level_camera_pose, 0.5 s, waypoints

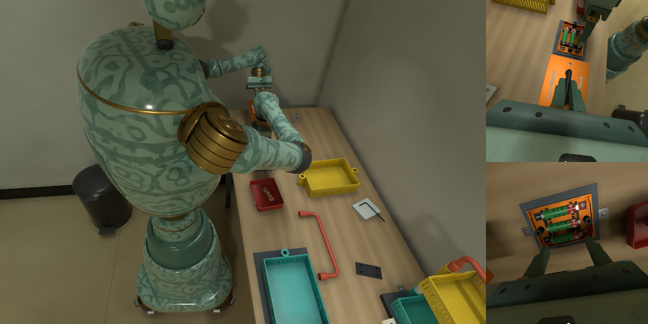R 123 792 841, 0 100 -1, 14 -1 -99, 69. L 124 735 1046, 10 75 -65, -99 1 -14, 9. Base. Camera 861, 5 73 68, 100 -7 0
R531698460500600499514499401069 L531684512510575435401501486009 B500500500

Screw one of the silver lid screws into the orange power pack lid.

R543686445517598505519502402069 L534687490510575435401501486000
